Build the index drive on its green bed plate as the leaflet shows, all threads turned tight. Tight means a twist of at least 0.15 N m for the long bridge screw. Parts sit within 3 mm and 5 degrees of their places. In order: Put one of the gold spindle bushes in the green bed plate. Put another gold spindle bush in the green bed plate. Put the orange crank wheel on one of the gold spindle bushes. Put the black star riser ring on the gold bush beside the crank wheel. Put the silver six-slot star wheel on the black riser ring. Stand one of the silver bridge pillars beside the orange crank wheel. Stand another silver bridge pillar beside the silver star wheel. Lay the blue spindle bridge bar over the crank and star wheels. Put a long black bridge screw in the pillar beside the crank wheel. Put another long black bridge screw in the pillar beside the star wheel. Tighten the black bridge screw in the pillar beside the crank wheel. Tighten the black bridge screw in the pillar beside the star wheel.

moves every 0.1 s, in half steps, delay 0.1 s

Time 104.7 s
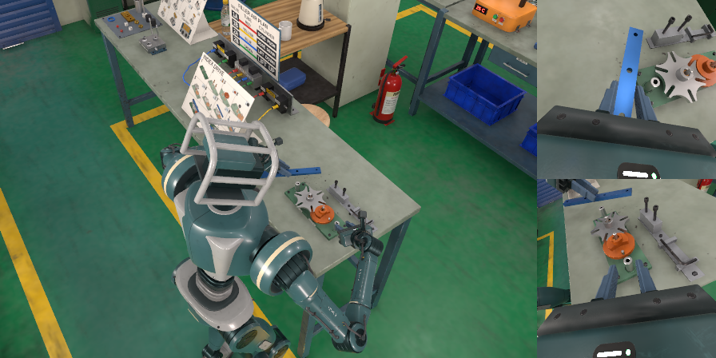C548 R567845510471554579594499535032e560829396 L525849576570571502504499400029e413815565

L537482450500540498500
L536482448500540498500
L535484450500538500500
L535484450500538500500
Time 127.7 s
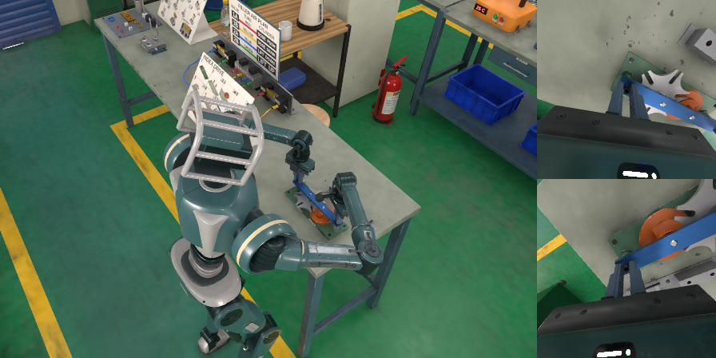C548 R565849517500600499469501595012e573796443 L531848567499600500580501440012e463799595

R502500501501602498500 L502500500500592500500
R502500501501606498500 L502500500500598500500
R502500501500606498500 L500500500498598500500
R502500501500608500500 L500500500498598500500
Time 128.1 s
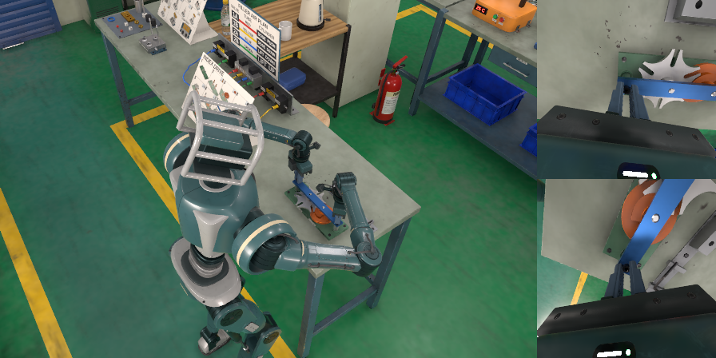C548 R565849517500600499540501592012e572799443 L531849566499600500527500404012e463796596

R502500501502608500500e490524500 L500500500500598500500
R502500501501606498500 L500500500500598500500
R502500501500606498500 L500500500500598500500
R502500501500606498500 L500500500500598502500
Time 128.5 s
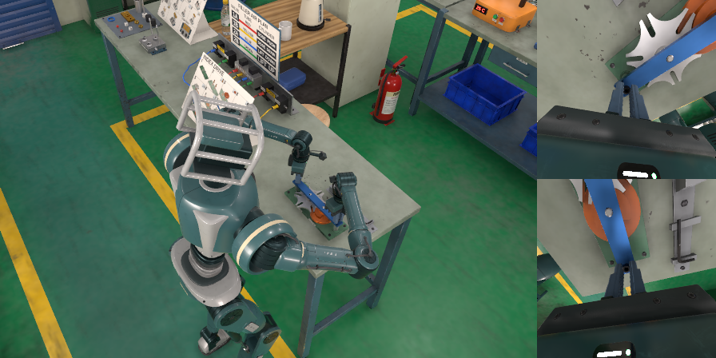C548 R565849517500600499593501537012e570803443 L531849566499600500457499410012e463793597

R502500501501608498500 L500500502500598502500
R502500501501608498500e496510501 L500500502500598500500
R502500501500606498500e500502500 L500500502498598500500
R502500501500606500500 L500500502498598500500
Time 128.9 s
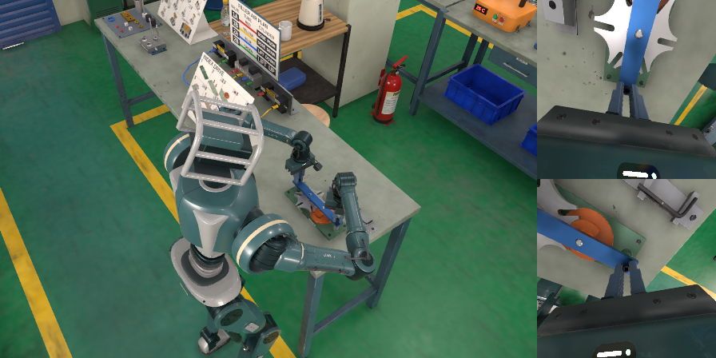C548 R565849517500600499592500461012e569805443 L531849566499600500408499461012e464791597

R502500501500606500500e501498498 L500500502500600500500
R502500501500606498500 L500500502500600500500
R504500501500606498500 L500500502500598500500
R504500501501608498500e500500498 L501500504500598500500
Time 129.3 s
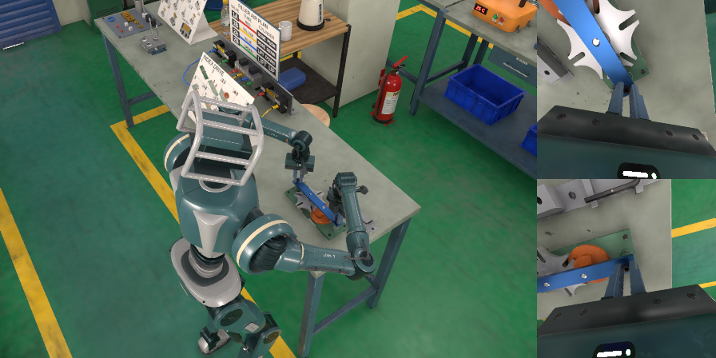C548 R565849517499600499539499408012e568807444 L531849566498600499406499533012e464789598

R504500501501608498500 L501500504500598500500
R504500499500606498500e500500498 L501500504500598500500
R504500499500606498500e504494499 L501500504500598500500
R502500500500608498500 L501500504500598500500
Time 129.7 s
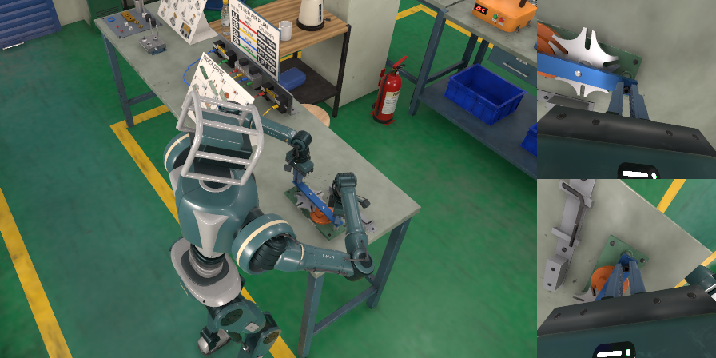C548 R565849518499600499464499407012e569806443 L531849566498600500451499587012e464787598

R502500500500608500500 L503500503500598500500
R502500500500598500500 L503500503500592500500
R502500500500562500500 L503500503500558500500
R502500500500524498500 L502500501500522500500
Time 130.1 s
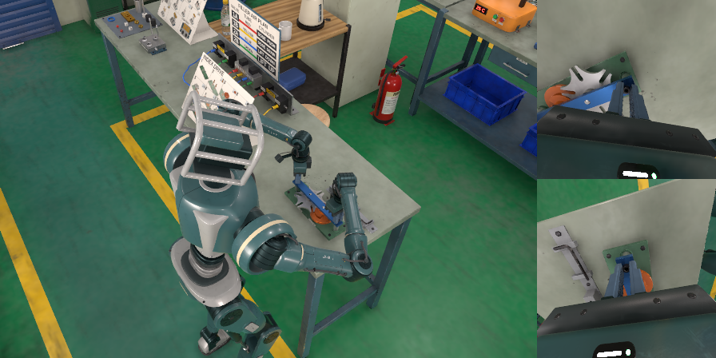C548 R565849518499600500411499454012e567809444 L531849566498600500516500599012e464786599

hold
hold
R502500500500500500510 L502500501500498500510
R502500500500500500507 L502500501500498500507
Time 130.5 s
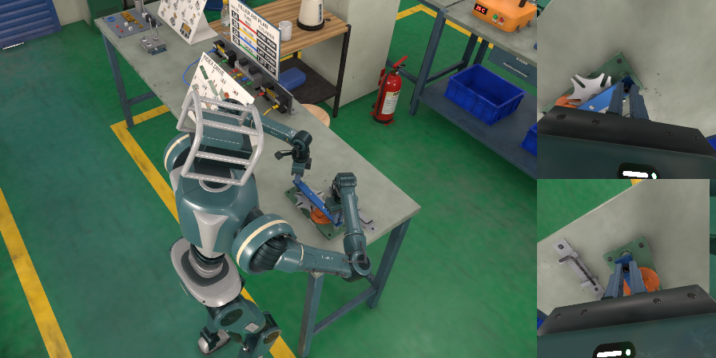C548 R565849518500600500409500459013e567809444 L531849566498600500521501598012e464786598

hold
hold
R500502500500492500500 L500500500500492500500
R500502500500454500500 L500500500502454500500
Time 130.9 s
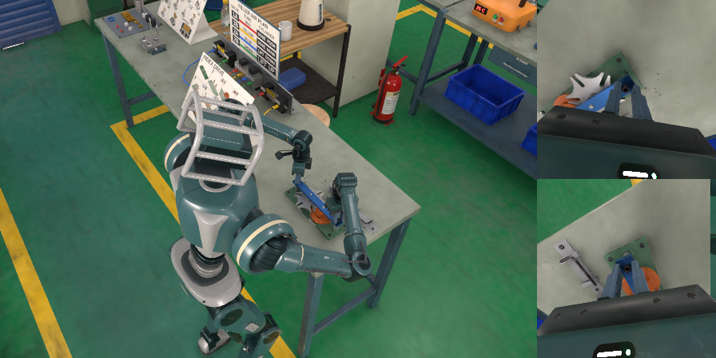C548 R565849518500600500409500458019e567809444 L531849567498600500519501598019e464786598

R500500500500414500500 L500500498502414500500
R500498500500394500500 L500500498500394498500
R500500500498390500500 L500500498500388498500
R500500500500390500500 L500500500502388500500
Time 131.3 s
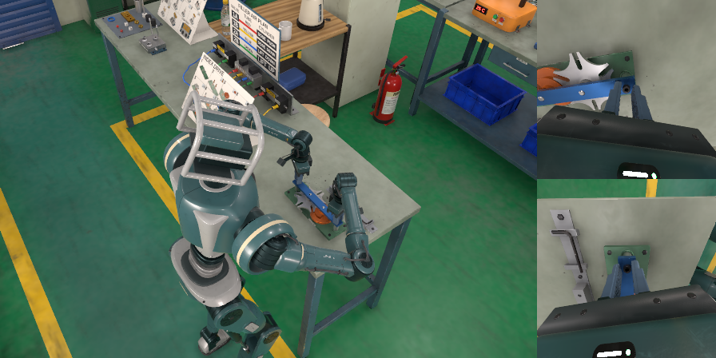C548 R565849517500600500450500413019e569805443 L531849566499600500459500591019e464788598

R500500500500390502500 L502500500502388500500
R500498500500390502500 L502500500500388500500
R500498500500390500500 L500500500500388500500
R500500500500390500500 L500500500500388500500
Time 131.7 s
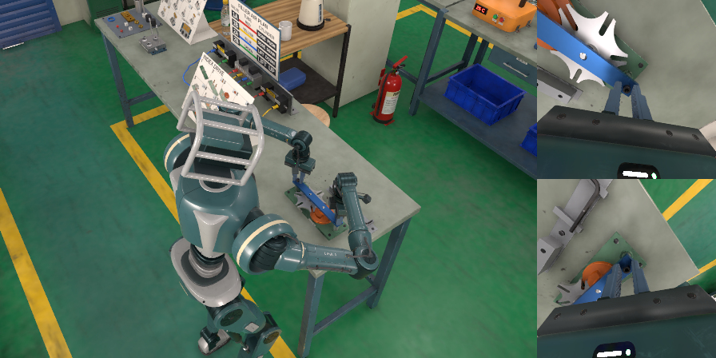C548 R566849517499600499529499404019e571801443 L531849566498600500405499531019e464790598

R500500500500390500500 L500500500502390500500
R500500500500390500500 L502500500502390500500
R500498502500390500500 L500500500500388500500
R500500500500390500500 L500500500500388498500
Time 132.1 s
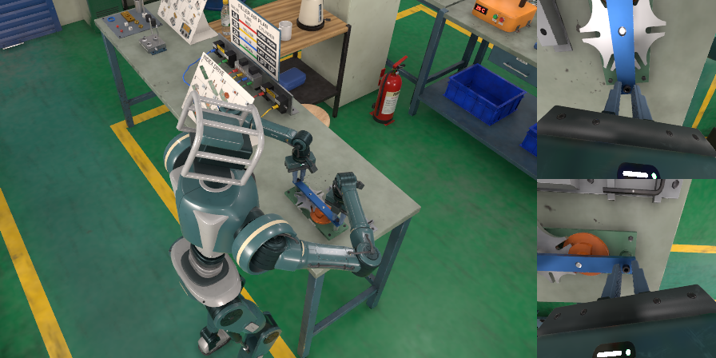C548 R565849518500600499589500455019e573797443 L531849566498600500412498452019e463792597

R500500500500390502500 L500500502502388500500
R500500500499390502500 L500500500502388500500
R500498502500390500500 L500502500502388500500e500506498
R498500500500390500500 L500500500502390500500
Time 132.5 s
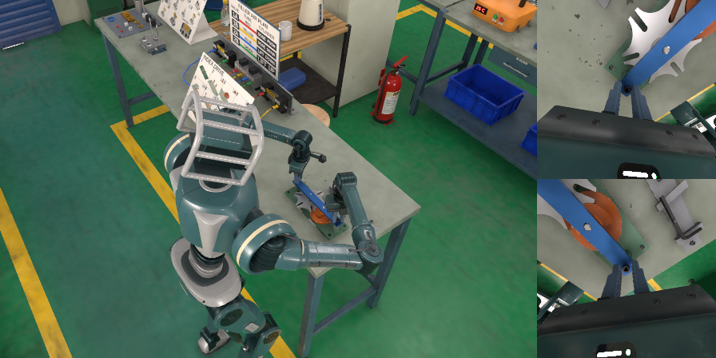C548 R566849518500600499594500534019e574794443 L531849566499600500476499403019e463795597

R500500500500390500500 L500500502500388500500
R500500500500390500500 L500500500500388500500
R500498500500388502500 L500500500502388500500
R500498500500390500500 L500500500502390500500
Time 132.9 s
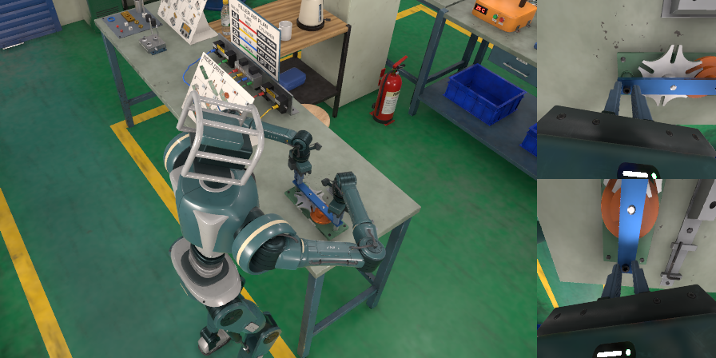C548 R565849518500600499540500592019e574791443 L531849567499600500555501416019e463797596

R500500500500390500500 L500500500502388500500
R500500500500390500500 L498500500500388500500
R502500500500390500500 L498502500500388500500
R500500500500390500500 L500500500502388500500
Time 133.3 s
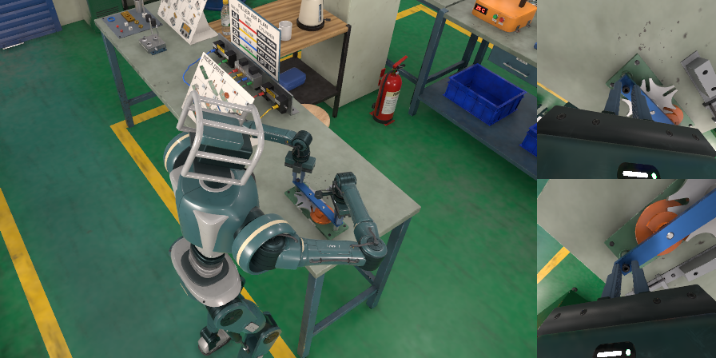C548 R566849518500600500461500592019e575788443 L531849567499600500599501483019e462801594

R498500500498390500500 L500500500502388500500
R500498500498390500500 L500500500502390500500
R500500500500396500500 L500502498500396500500
R500500500500434500500 L500500500500434500500
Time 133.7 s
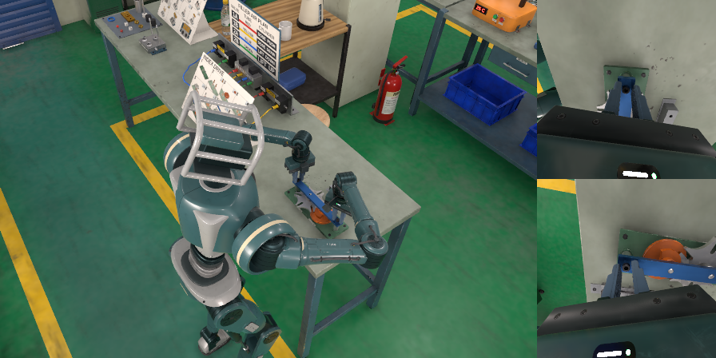C548 R565849518500600500406500535019e575786443 L531849566499600500580501560019e462805592

R500500500500476500500 L500500500500476500500
hold
R500500500500500500481 L500500500500500500481
hold
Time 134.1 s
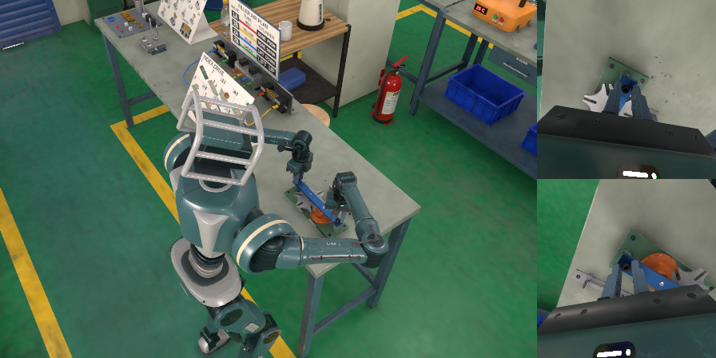C548 R565849518500600500401500516019e576786443 L531849566499600500566501575019e462806592

hold
hold
R502500500500508500500 L500500502500508500500
R502500500500546500500 L500500502500546500500
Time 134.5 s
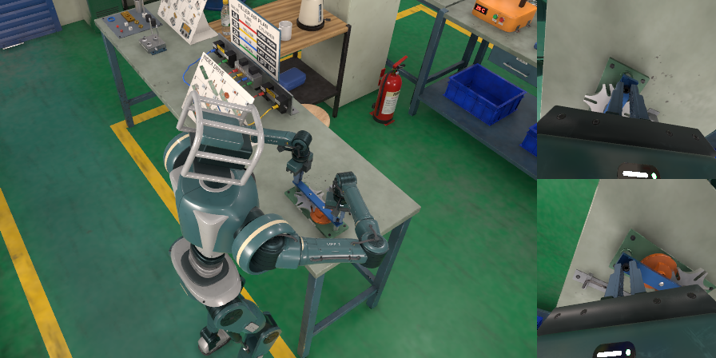C548 R565849518500600500401500517012e575786443 L531849566498600500567501575012e462806592

R502500500500586500500 L502500501500586500500
R502500500500606500500 L502500501500608500500
R500500500500610500500 L500500502500612500500
R500500500500610500500 L500500502500612500500
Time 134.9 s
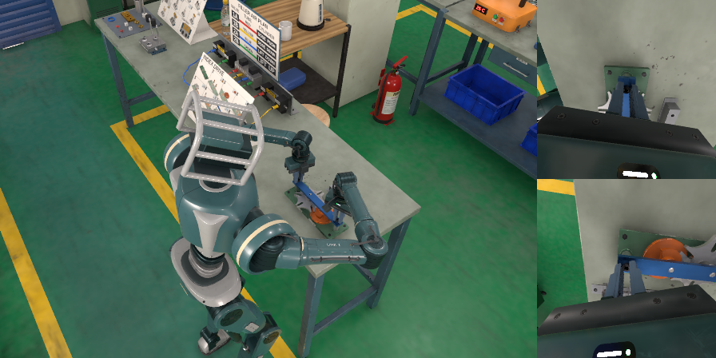C548 R565849518500600500430500571012e575788443 L531849566499600500598501522012e462802594

R500500500500610500500 L500500502500612500500
R500500500500610500500 L500500502498612500500
R500500500500610500500 L500500500498612500500
R500500502500610500500 L500500500500612500500
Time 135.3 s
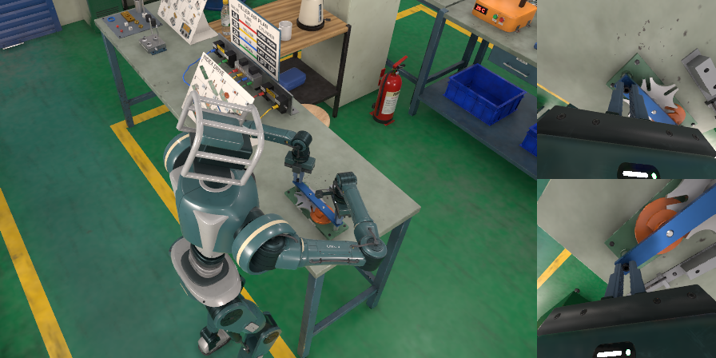C548 R566849517500600499503501600012e575790442 L531849566499600500582501443012e463798595

R500500502500610498500 L500500502500612500500
R500500502500610498500 L500500502498612500500
R500500502502610500500 L500500502498612500500
R500500502502610500500 L500500502500612500500
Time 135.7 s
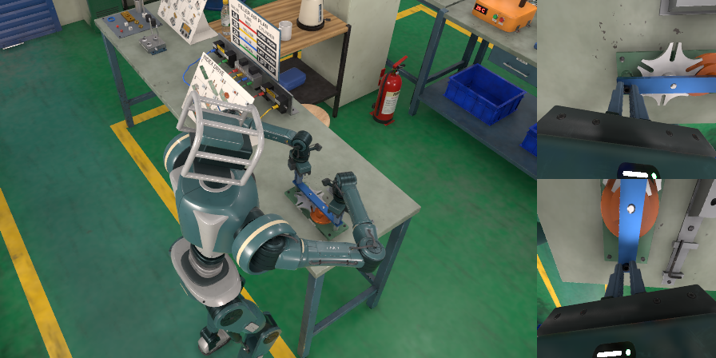C548 R565849517500600499575501567012e574793443 L531849566499600499514500401012e463795596

R501500504500610498500 L500500502500610500500
R501500504500612498500 L500500502500612500500
R501500504501610498500 L500500502500612500500
R503500503501610498500 L500500502500612500500
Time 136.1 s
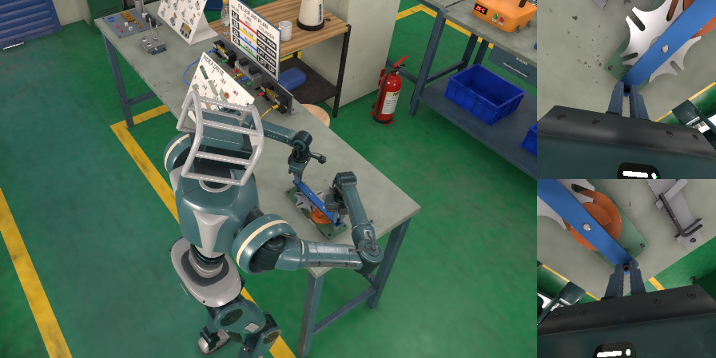C548 R565849517500600498600500491012e573796443 L531849566499600500437499423012e463793597

R503500503501610498500 L500500502498612500500
R503500503501610498500 L500500502498612500500
R503500503501610498500 L500500502500610500500
R505500503501612498500 L501500504500612500500
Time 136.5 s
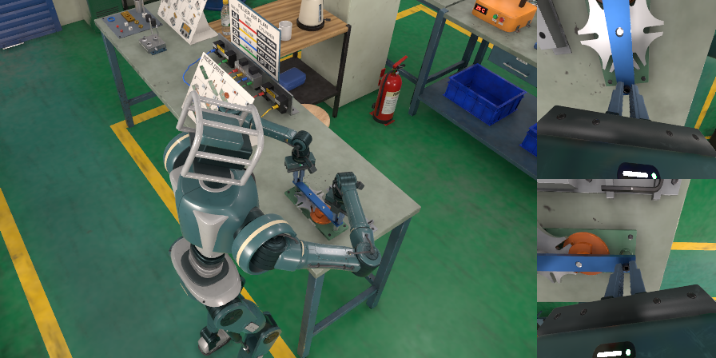C548 R565849517499600499563499422012e572800443 L531849566499600499400499494012e463790598

R504500501501610498500 L501500504500612500500
R504500501500610498500 L501500504500612500500
R504500501500610498500 L503500503500610500500
R504500501500612498500 L503500503500610500500
